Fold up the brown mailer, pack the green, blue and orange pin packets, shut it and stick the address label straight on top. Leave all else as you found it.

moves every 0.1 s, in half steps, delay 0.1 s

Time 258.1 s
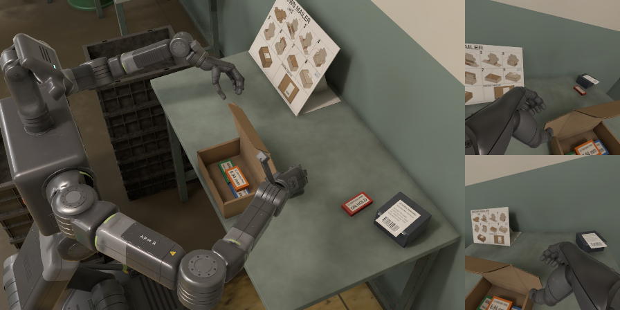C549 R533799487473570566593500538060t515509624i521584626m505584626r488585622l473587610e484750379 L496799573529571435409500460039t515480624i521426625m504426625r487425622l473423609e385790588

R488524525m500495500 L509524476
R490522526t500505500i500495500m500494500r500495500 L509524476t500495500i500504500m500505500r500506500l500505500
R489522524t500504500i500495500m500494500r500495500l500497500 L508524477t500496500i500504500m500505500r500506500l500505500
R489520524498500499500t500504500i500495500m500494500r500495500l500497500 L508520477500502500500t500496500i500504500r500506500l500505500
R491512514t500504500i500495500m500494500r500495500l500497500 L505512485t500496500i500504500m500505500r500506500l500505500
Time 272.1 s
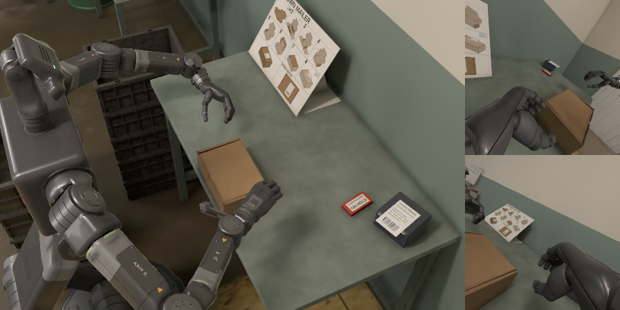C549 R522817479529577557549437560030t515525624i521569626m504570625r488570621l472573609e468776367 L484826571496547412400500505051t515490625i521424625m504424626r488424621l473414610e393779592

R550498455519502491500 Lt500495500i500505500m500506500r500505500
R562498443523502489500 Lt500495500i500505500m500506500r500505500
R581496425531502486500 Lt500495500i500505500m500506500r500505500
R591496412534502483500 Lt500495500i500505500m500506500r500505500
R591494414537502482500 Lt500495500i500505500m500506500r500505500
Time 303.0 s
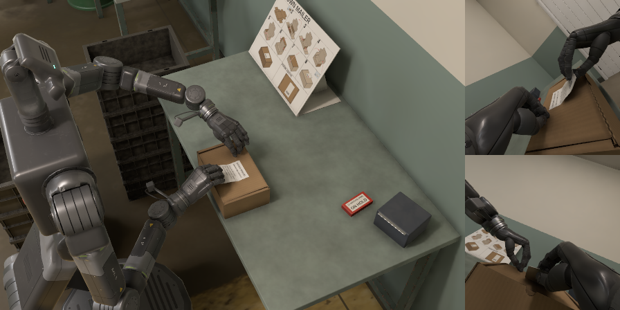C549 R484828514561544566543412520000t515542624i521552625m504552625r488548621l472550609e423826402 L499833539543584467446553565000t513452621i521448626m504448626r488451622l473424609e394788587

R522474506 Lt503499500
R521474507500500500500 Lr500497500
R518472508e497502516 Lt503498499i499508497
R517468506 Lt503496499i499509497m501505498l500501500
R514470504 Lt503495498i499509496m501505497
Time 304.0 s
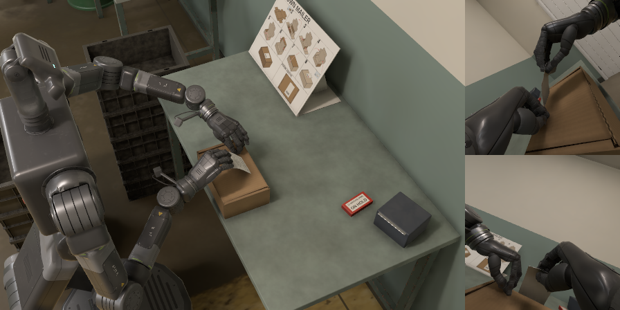C549 R491814517561544566543412520000t515542624i521552625m504552625r488547621l472550609e424827408 L499833539543584467446553565000t513452622i521447626m504448627r488453622l473425609e394788587

R508476502 Lt503500500
R504488500t501513495m500496498 Lt503499499i499507497
Lt503498499i499508497m501504497r500499500l500501500
Lt503497499i499509496m501506497r500504500
Lt503500501i500507498m501505498
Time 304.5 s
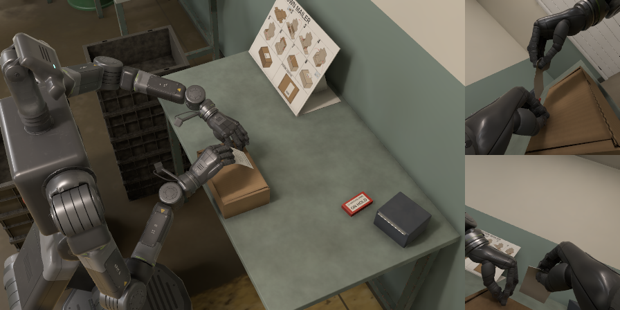C549 R492810518561544566543412520000t515542624i521552625m504552624r488547621l472550609e426827409 L499833539543584467446553565000t513452621i521448626m504448626r487449622l472425609e394788587

R501502498 Lr500501500
R500512500 Lm500505498r500501499
R501526503 Li499506498m500503498r500497500
R499536502 Lr500497500
R496542498r500501500
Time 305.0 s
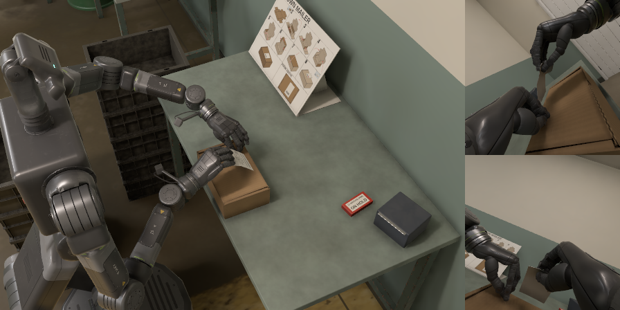C549 R492813518561544566543412520000t515542624i521552625m504552624r488547621l472550609e425827409 L499833539543584467446553565000t513452622i522448626m504448626r487451622l472426609e394788587

R491540496 Lt503498500i498506498m500504498
R487540494 Lt503497499i498507497l500501500
R486538491 L501498498
R488536492 L503490499t503497499i499508497
R490534493 L503480497t503501501i500505498
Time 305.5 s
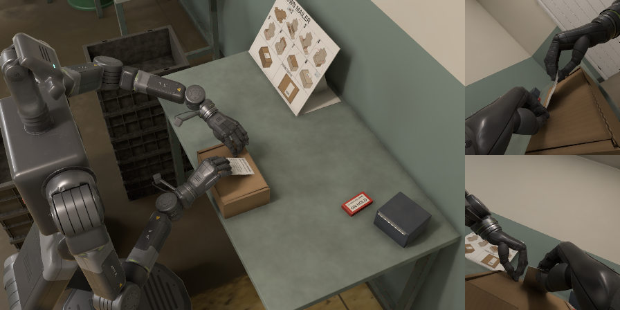C549 R489824517561544566543412520000t515542624i521552625m504552624r488548621l472550609e422827407 L498833539542584467446553565000t513452622i521448626m503448626r487449622l472427609e394788587

R492530494 L503472495t502503501i500503499m501502499
R494526495 L502472490t502503501i500503499
R494522495 L504476486t502503500
R497518497t501512495i500492497m501493496r500496498 L504486491i500503499m500502499
Lt501503500
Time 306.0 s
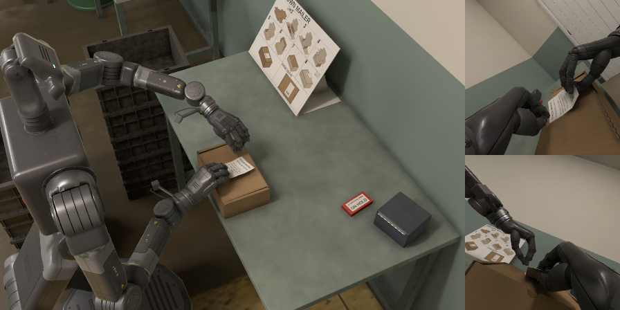C549 R487830517561543566542411519000t515542624i521551625m503556626r487552623l472550609e424826405 L499827537543584467446553565000t513454622i522448626m504448626r487449622l472427609e395785589

Rt501511496m501489495 Li500502499
R502508496 Lm500501499
Li500501500
hold
Ri499494498
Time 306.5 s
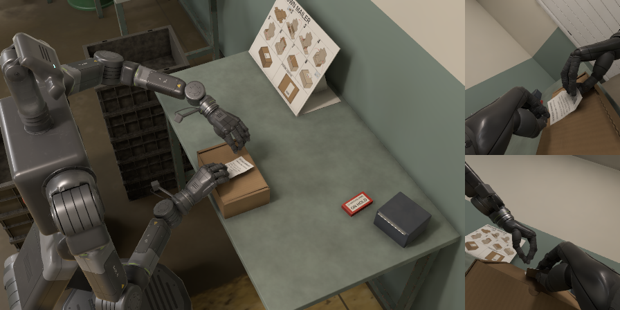C549 R487830517561543566542411520000t515542624i522551625m504556626r486551622l472550609e424826405 L499827537543584467446553565000t513455621i522449626m503449626r487449622l472427609e395784589

L503500495
hold
L503498497
hold
Rm501488494r502495498
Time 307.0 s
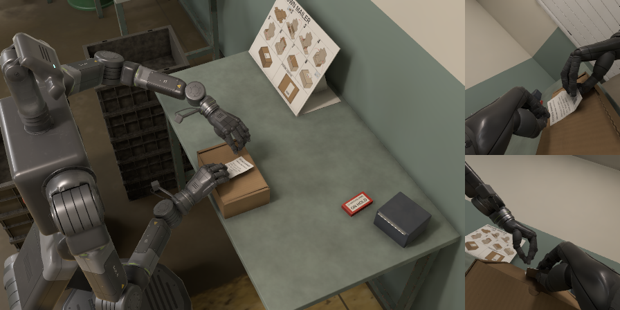C549 R487830517561543566542411520000t515542624i521551625m504556626r486551622l472550609e424826405 L500827537543584467446553565000t513455621i522449626m503449626r487449622l472427609e395784589

hold
R503502495503502503500
R503496495508506506500
R502492496514510509500 Lt501502501
R500492500518512508500
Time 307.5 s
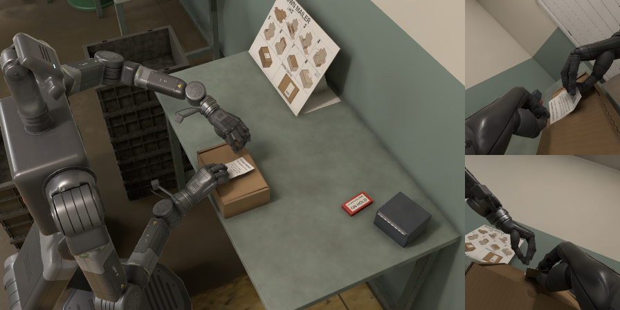C549 R487829516562542566544411515000t515542624i521551625m504555626r487550622l472550609e423827405 L500827537543584467446553565000t513455621i522449626m503449626r487449622l472427609e395784589

R500498500520512509500
R498502499520512509500
R499506497516512508500 Lm500501499
R501510498513510506500
R501512498509506504500
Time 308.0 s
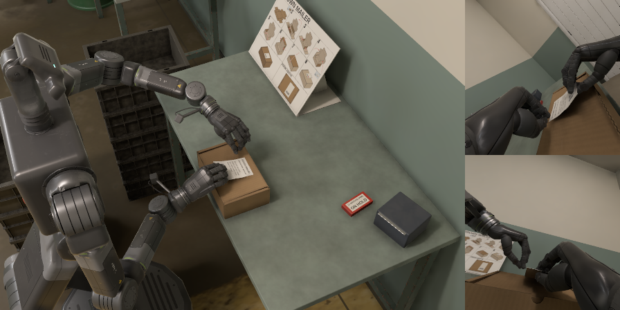C549 R487828517566536566550413497000t516541624i521551625m504554625r487549622l472550609e420828410 L500827537543584467446553565000t513456622i522449626m503449625r487449622l472427609e395784589

hold
hold
Rt498512495m500492495
hold
R504504495499500502500
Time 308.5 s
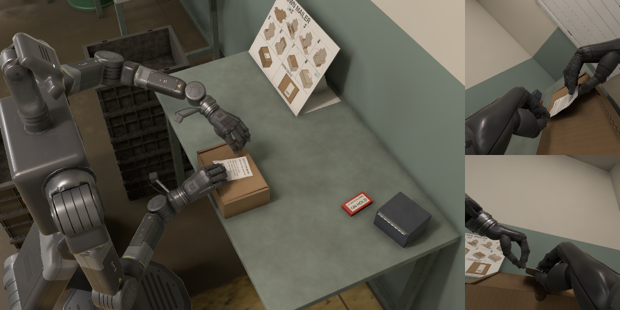C549 R487829517567534566550414494000t517541624i521552625m504551623r488549621l472550609e420828412 L500827537543584467445553565000t513456622i522449626m503449625r487449622l472427609e395784589

R503494497494496499500t498513495i499492497m501497499r500498499l500499500
R501488498490494498500
R501490498488492497500 Lm501502499
R501498498487492494500
hold
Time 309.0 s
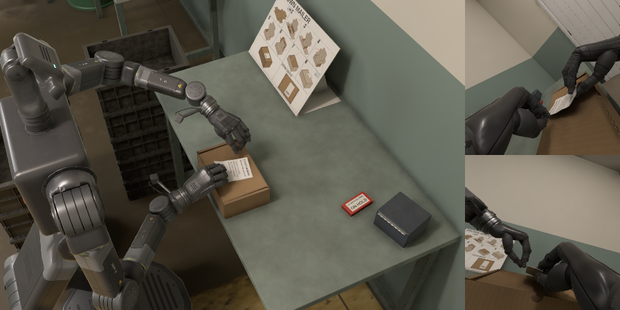C549 R487829516564538566549413502000t516540624i521552625m505551623r488547621l472549609e421828410 L500827537543584467446553565000t513456622i522449626m504449625r487449622l472427609e395784589

Lt500502500
Li500501500
hold
Lm500501500
R501500498498496499500 L505498485498500504500
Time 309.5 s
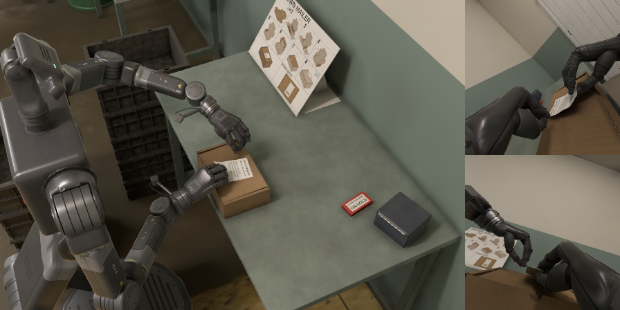C549 R487829516564539566548412505000t516540624i521552625m505551623r488547621l472549609e422827408 L500827537543584467445553565000t513456621i523450626m504450625r487449622l472427609e395784589

R502500496495490497500 L516496461498500510500
R503500495491484496500 L524498443496500514500
R503502493491482496500 L526502439494498513500m500501499
R503500495493486497500 L519512449496498509500
Rm500498499 L509520471
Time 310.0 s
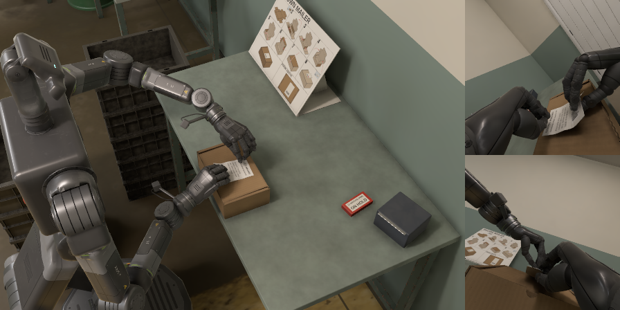C549 R488830516558541570544412515000t516540624i521552625m505551623r488547621l472549609e426826404 L504827526535586464441550563000t513457621i522450626m504450625r487449622l472427609e403782586

R498498499 L502524490
L498526499
L498520499
hold
Lt501499500i499503499m500504499r500504500
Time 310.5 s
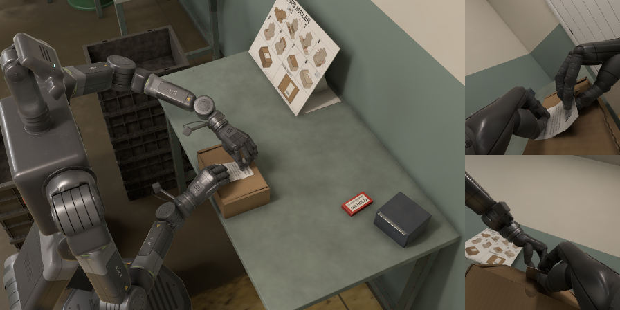C549 R488829516557541571544412517000t515540624i521551625m504552624r487548621l472549609e427825403 L505832524535586464440550563000t513455621i523450626m504449625r487449622l472427609e405785583

Lt501497500m500502499r500500499
Lt502496500i499504498m500503499
Rt499510497i500494498 Lt502494499r500498500l500501500
R500498500t500503499i500498499m500499500r500499500 Lt502494499i499505498
R502496501t500499500i500501500m500501500r500501500l500501500 Lt503493498i498506498m501504498
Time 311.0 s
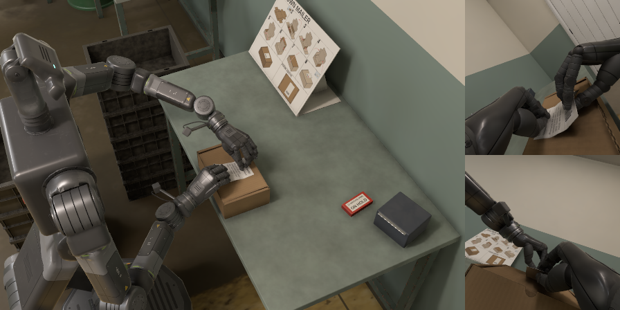C549 R488829516557541571544412516000t515540624i521551625m504552624r487548621l472549609e427825403 L505832524535586464440550563000t513454621i522451625m503450626r487449621l472427609e405785583

Rt500499500i500502500m500502500r500502500l500502500 Lt503492498l500501500
Rt500498500i500502500m500502500r500503500l500503500 Lt504490497i498507497
R501498498t500497500i500503500m500503500r500503500l500503500 Lt504489496i499509496
Rt500494500i500507500m500506500r500507500l500507500 Lm501505497l500501500
Rt501489500i500511500m500510501r500509500l500514500
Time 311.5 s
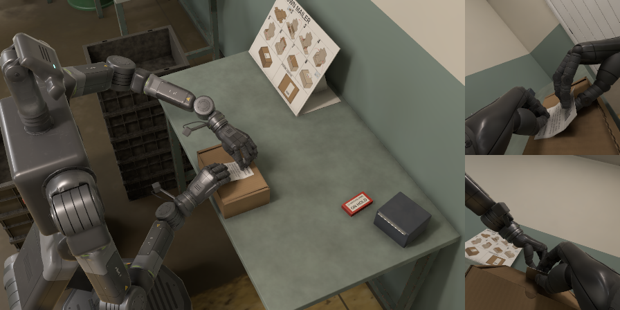C549 R488829516557541571544412516002t515537624i521554625m504555624r487551621l472552609e427826403 L505832524535587464440550563000t513453622i522449626m504449626r487449622l472428609e405785583

Rt501488500
Rt501490499r500509501 Ll500501500
Rt501494499r500507501l501504500
hold
Ll501501500
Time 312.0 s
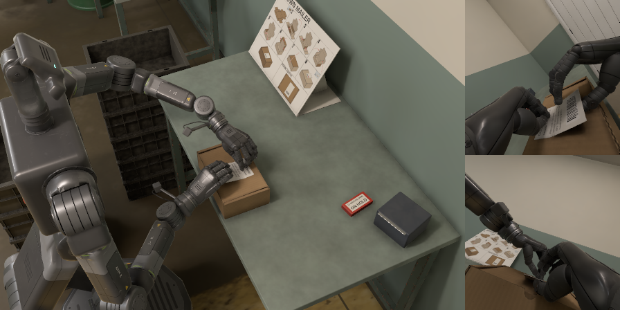C549 R488829516557541571544411516024t515526623i521564625m504564625r487564622l472566609e427825403 L505833524535587464440550563000t514452622i522449626m504449625r487449622l472429609e405785583

Rt500498501m500501500l500501500
hold
Ll500501500
Rt500499501
hold
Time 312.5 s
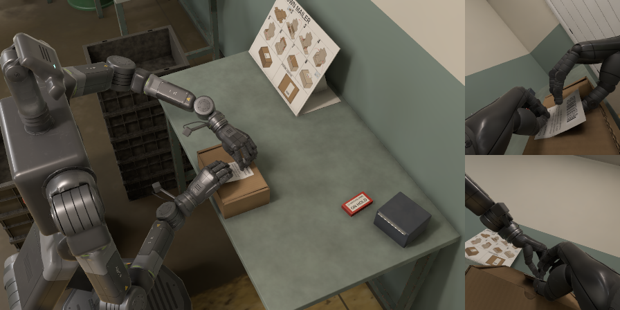C549 R488829516557541571544412516024t515526624i521564625m504565625r487565622l473567609e427825403 L505833524535587464440550563000t514452622i522449626m504449625r487449622l473430609e405785583

hold
Rt501499501 Ll500501500
R500498500
R498494499t501500501
R493492497 Ll500501500
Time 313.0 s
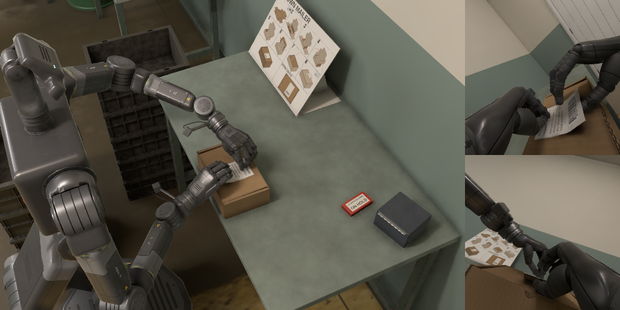C549 R488829516557542571544412517024t515526625i521564625m504565625r487565622l473568609e427825403 L505833524535587464440550563000t514452622i522449626m504449625r487449622l472431609e405785583

R489494495t501501500
R487496494
Rt502501499 Ll501501500
Rt502502499
Rt503502499
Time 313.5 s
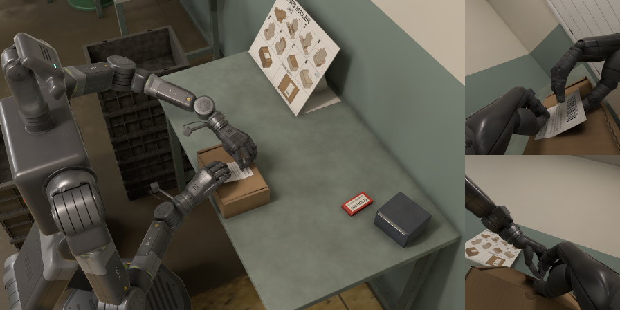C549 R486828515557541571544411516023t514527625i521564625m504565625r487565622l473568609e426826402 L505833524535586464440550563000t514452622i523449626m505449625r487449622l472432609e405785583

Ll500501500
hold
R493498497 L501508498
R493498497 L501510498l500501500
R491498496t503501499
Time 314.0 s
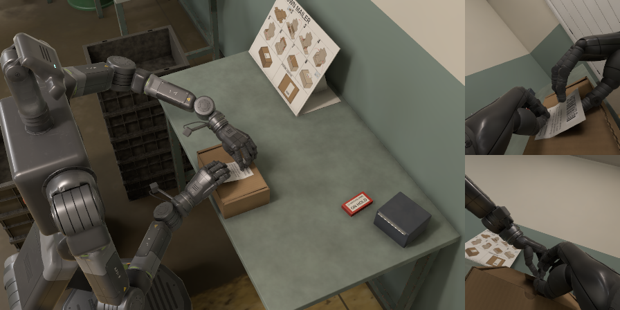C549 R486828515557541571544411516022t514528624i521564625m504565625r487565622l473568609e426825402 L505833524535586464440550563000t514452622i523449626m505449625r487449622l472433609e405785583

R491498496 Lm500505498
R489498495 Ll501501500
R489498495499498502500t502500500
hold
R494498495 Ll500501500
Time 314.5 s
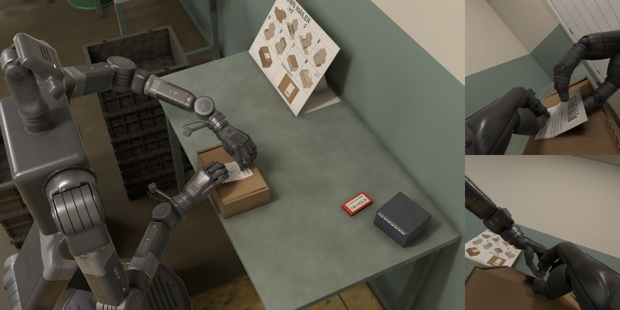C549 R485828515557542571544412517022t514528624i521564625m504565625r487565622l473568609e425825401 L505833523535586464441550563000t514452621i523449626m504449625r487449622l473434609e405786583

Rt502501500
R499498497t500501500
Rt499501500 Ll500501500
R493498497
R476498489 Ll500502500
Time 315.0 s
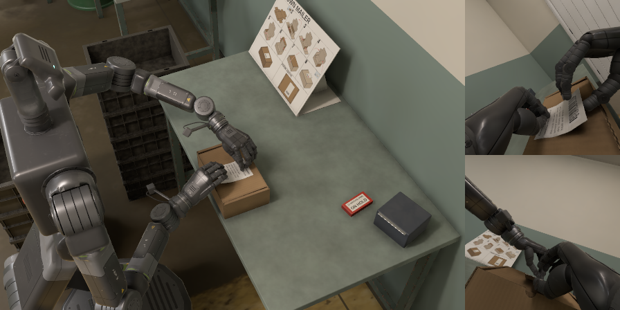C549 R484828514557542571544412517021t516529624i521564625m504565625r487565622l473568609e425825401 L505833523535586464441550563000t514452621i523449626m504449625r487449622l472435609e405786583

R462498482
R456498480
R457508483496502498500 Ll501502500
R461522489488506497500e459500492
R463538494482508496500e453504502
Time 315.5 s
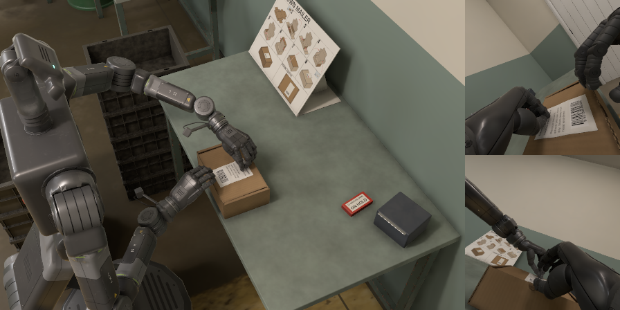C549 R474829510558543570544412518021t515529624i521564625m504565625r487565622l473568609e419825396 L505833523535586464441550563000t514452621i523449626m504449625r487449622l472437609e405786583

R466546497477510494500 Ll500501500
R470554499475510493500 Ll500501500
R475554502477510494500
R491552500484508497500 Ll500502500
R514544504492504498500
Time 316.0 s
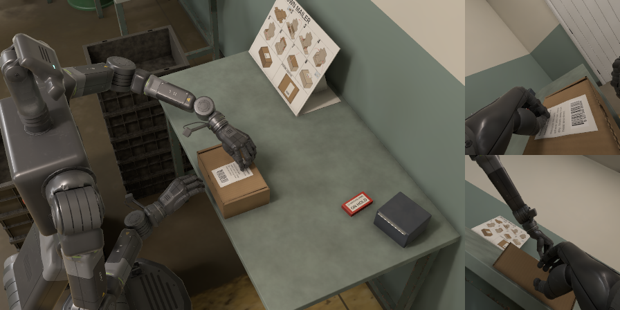C549 R466842509565552555541414532021t515529624i521564625m504565625r487565622l473568609e409826398 L505833523535586464441550563000t514452621i523449626m504449625r487449622l472439609e405786583

R529532504 L500510500
R529514509 Ll501502500
R521502507
hold
Ll500501499
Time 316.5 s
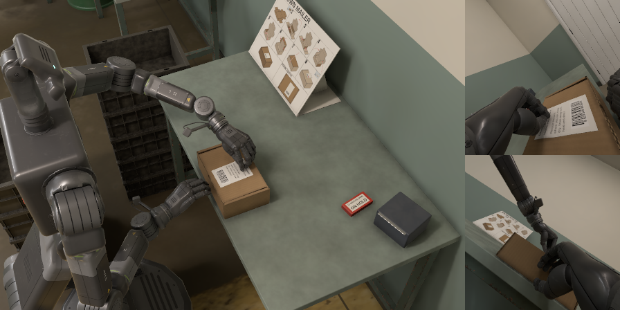C549 R471847511566553553541415533021t515529624i521564625m504565625r487565622l473568609e412827402 L505833523535586464441551563000t514452621i523449626m504449625r487449622l473442609e405786583

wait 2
L496510498
L488512497
L479512493l500499500
L469510486
L462510482
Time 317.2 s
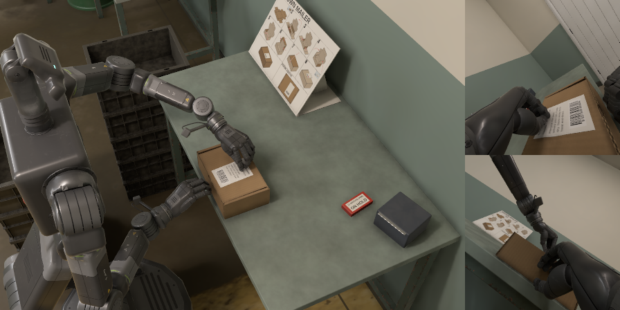C549 R471847511566553553541415533021t515529624i521564625m504565625r487565622l473568609e412827402 L504833523536586464441551562000t513452621i523449626m504447626r487449622l473442608e404786584

L460510482
L460510482
L460510482
L460510482t503495499i498509497m500507498r500504500l500499501
L460510482t502500500i498505498m500504498r500499500
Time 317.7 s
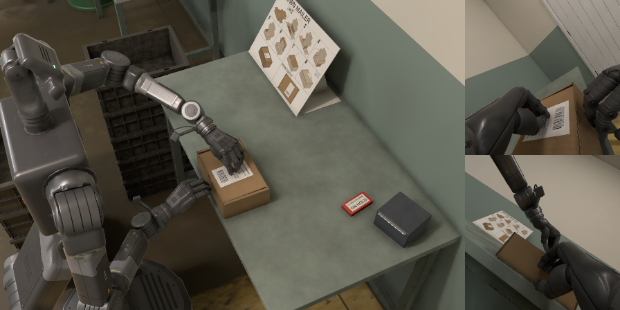C549 R471847511566553553541415533021t515529624i521564625m504565625r487565622l473568609e412827402 L495833519536586464440551562000t513451621i523449626m504447626r487449622l473441609e399784587

L462508482t502498500m500505498r500499500
L465510486t503500500i498505498m501504498l500501500
L471508487t504496499i499506498m501505498
L475508488
L482508492t504493498i499508497l500501500
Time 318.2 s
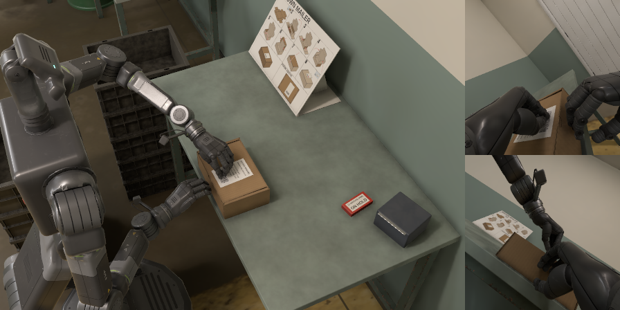C549 R471847511566553553541415533021t515529624i521564625m504565625r487565622l473568609e412827402 L486833515536586464440551562000t512452622i521450626m503447626r487449622l472441609e396780591

Lt504492497m501506497
hold
Lt504494498i499507497l500501500
hold
L498508495
L501510483t504496499i499506498l501501500
L507510470i499505498m500505498
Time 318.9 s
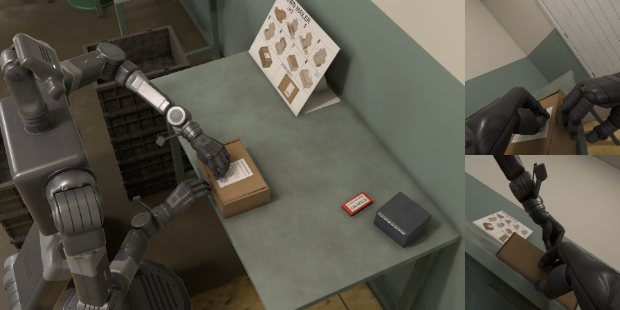C549 R471847511566553553541415533021t515529624i521564625m504565625r487565622l473568609e412827402 L485833515536586464440551562000t512452622i521451625m504447626r487449622l472443609e396779591

L513510466
L520510472t504494498i499507497m501506498l500501500
L529510485t504496499i499505498m501505498
L538508500t504497499m501504498
L547508513t503498499i499504498
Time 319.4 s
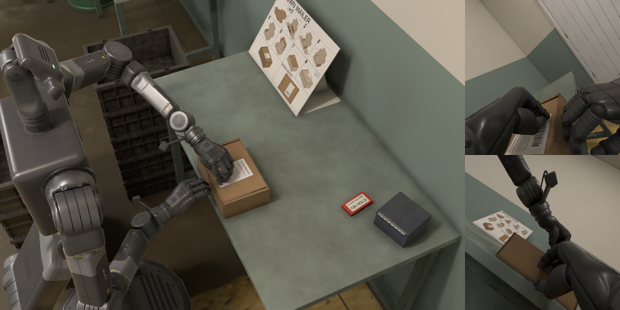C549 R471847511566553553541415533021t515529624i521564625m504565625r487565622l473568609e412827402 L489833509535586464441551563000t512452622i521451625m504448626r487449622l473444609e403777589

L552508522t503497499l500501500
L554508522t504494498i499506497m501505497
L553508524t504491497i499507497m501506497
L549510523l500501500
L545510523t504492497
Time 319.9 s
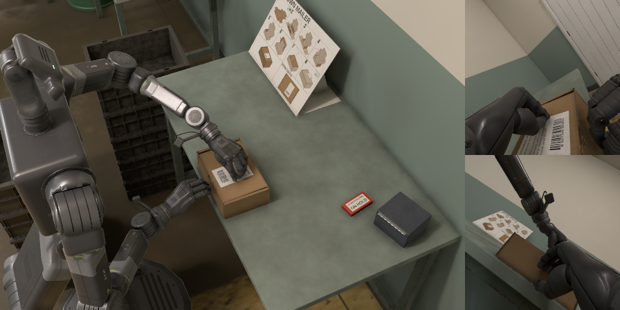C549 R471847510566553553541415533021t515529624i521564625m504565625r487565622l473568609e412827402 L500833513535586464441550563000t512452622i521451625m504448626r487449622l472445609e407783584

L533508524t504495498i499506497m500506497
L518510528l500501500
L500510538t504494498
L488510545t504492497i499506497
L480510553l500501500
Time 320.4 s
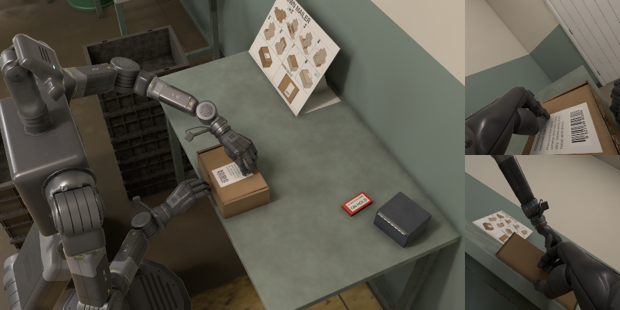C549 R471847510566553553541415533021t515529624i521564625m504565625r487565622l473568609e412827402 L507833519535586464441551563000t512452622i522451625m504447626r487449622l472446609e408785581

L477510551
L474510541
L473512525
L465512504t504494498i499507497m501509497r500504500l500501500
L454512490t504496499i499504498m501507497r500501500
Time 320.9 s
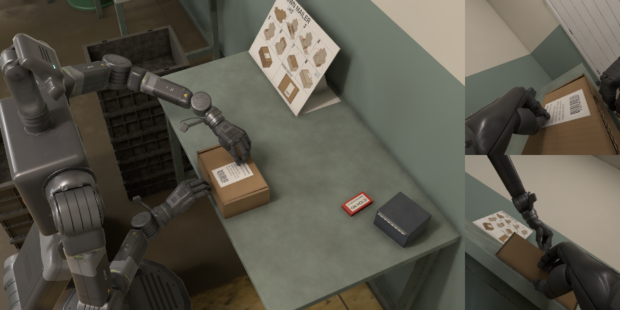C549 R471847511566553553541415533021t515529624i521564625m504565625r487565622l473568609e412827402 L502833529536586464441551563000t512452621i522452625m504446626r487449622l472447609e401785585

L446512479
L445512477t504496499r500498500l501500500
L446512475
L447512476t504495498
L451510477
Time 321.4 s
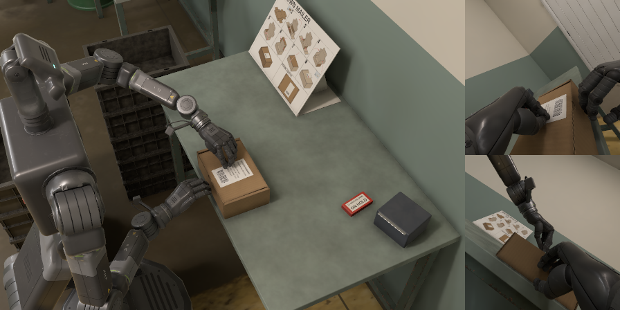C549 R471847511566553553541415533021t515529624i521564625m504565625r487565622l473568609e412827402 L490833525536586464440551562000t512452622i521452625m504447627r487449622l473448609e393783590

L457510478
L472508485t505493498i499505498
Lt505492497i499506497
hold
Lt505494498i499504498
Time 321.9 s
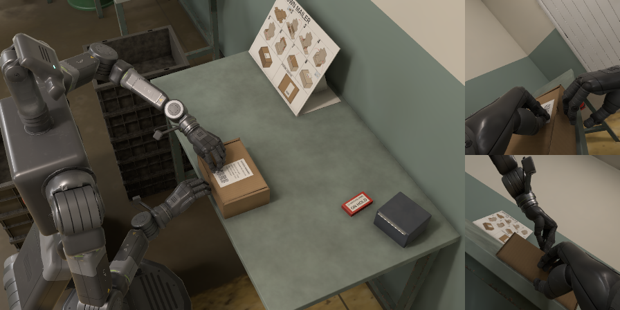C549 R471847511566553553541415533021t515529624i521564625m504565625r487565622l473568609e412827402 L482833522536586464440551562000t512452622i521452625m504447626r487449622l473448609e389781593

Lt505493498i499505498
R500490476t500494500i500507500m500506500r500506500l500506500 L494490513502498505500t504497499i499501500m500504498r500498500l499498500
R495476434499502502500t500490500i500511500m500510500r500510500l500510500 L487454538504492511500t504510502i500490501m500493500r500489501l498489501
R503468409 L482434562505482513500t504520503i500478502m500486500r500479500l498480501
R520468414t500494500r500506500e500470423 L475448572507476514500t504525503i500476500m500482499l500480500e476390537
R537470425e512470435 L473470578509474515500t501523502m500488499r501489499e475396526
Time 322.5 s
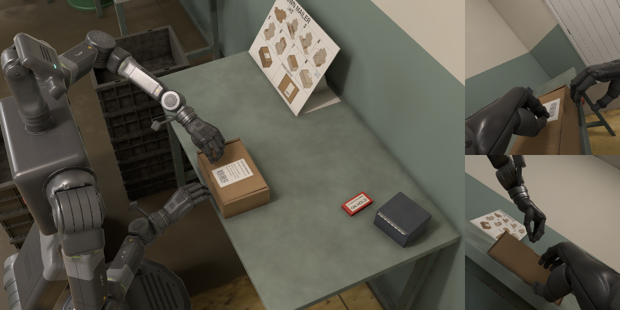C549 R471843500566554552542416533038t515521624i521574625m504573625r487574622l473576609e410823391 L480826529533589468434546560001t514459623i521444626m504441626r487439623l471438610e388768598

R536476442e515474448 L477480569507476514500t500513500i500491499m500490499r500493499l502492499e484408517
R524484463e513482466 L485486546504484511500e492434507
R515492478e507490481 L492492523503492508500e494470504
R513494482e505492485 L497494507500496504500i500499500e477524503
R510494483e505492485 L497494512501494503500e453568502
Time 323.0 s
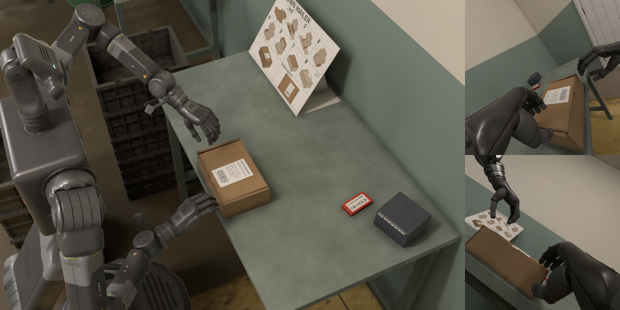C549 R478838487566554553542416533042t515519624i521575625m504575625r487576622l473577609e413818380 L474821543529593477421536550040t515481624i521426625m504425625r487425621l473423610e384749602

R510492483e505492485 L494496523503492503500e442582497
R510492483 L492492527505492504500e447568495
R512492484 L492492523505492504500e460558490
R512494484 L496492518503492503500e467552489
R512494484 L497494521503492503500e470548488
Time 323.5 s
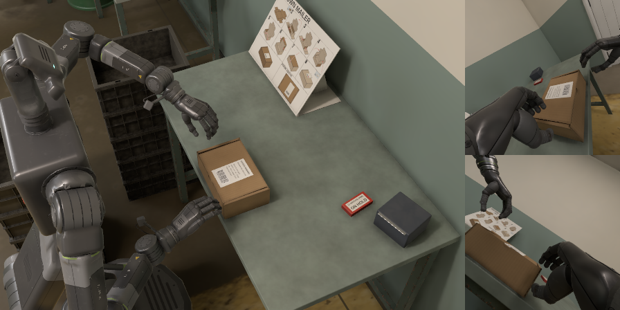C549 R480837483566553552542415533042t515519624i521575625m504575625r487576622l473577609e415816376 L472820548527595481417532546041t515481624i521425625m504425625r487425621l473423610e372766601

R510494483 L495494520503494503500e475544486
R511492481 L495494520503494503500e480540486
R513492482499500502500 L494492522503492503500e479544484
R520488485493496506500e494492489 L490490531504488506500e474560475
R526482488486492511500e492490488 L487486542506484507500e474572466
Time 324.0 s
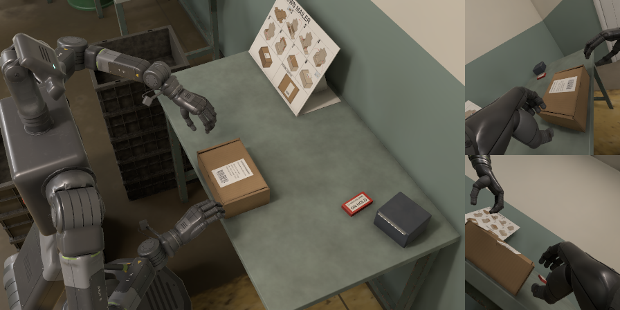C549 R483835478566554552542416533042t515519624i521575625m504575625r487576622l473577609e416813372 L471819553525596485413529541041t515481624i521425625m504425625r487425621l473423610e366777598

R529476489483488514500e504488486 L484484550505482509500e478570461
R528474491483488512500e538480476 L485484552507482510500e487562461
R530470492483486514500e588458461 L488488545505484509500e496548470
R536470493478484519500e636426453 L495492524e499526482
R542468491474482523500 L501496507
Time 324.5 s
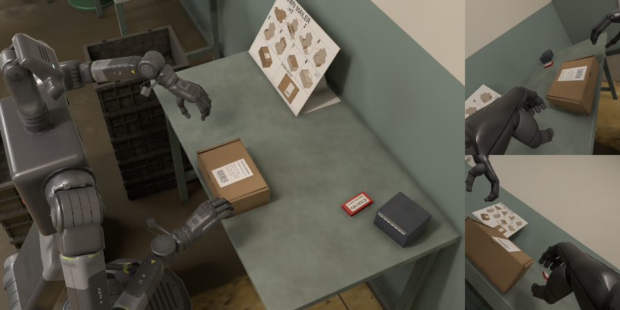C549 R489830476555567550547426548042t515519624i521575625m504575625r487576622l473577609e424808367 L466816565519598492407521529041t515481624i521425625m504425625r487425621l473423610e361793589

R545468488471482524500
R543470487471482524500 L502500501502500501500
R541468488471482524500
R540466490471482524500 L500498500
R542466491471484524500
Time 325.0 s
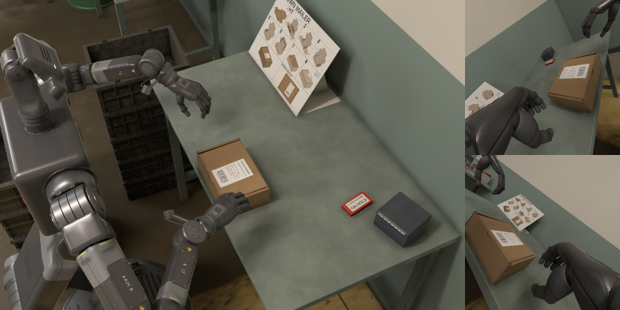C549 R500822472530588536549453574042t515519624i521575625m504575625r487576622l473577609e461777361 L466815566518598493406520528041t515481624i521425625m504425625r487425621l473423610e361794588

R542466491474484523500
R541466492474482523500
R531470495480484519500
hold
R502492501
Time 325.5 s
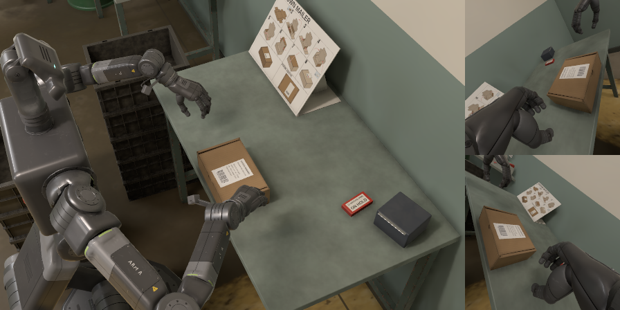C549 R508816470511597519545478587042t515519624i521575625m504575625r487576622l473577609e471765364 L466815566518598493406520528041t515481624i521425625m504425625r487425621l473423610e361794588

hold
R500496500500500500500
hold
hold
hold
R497500501
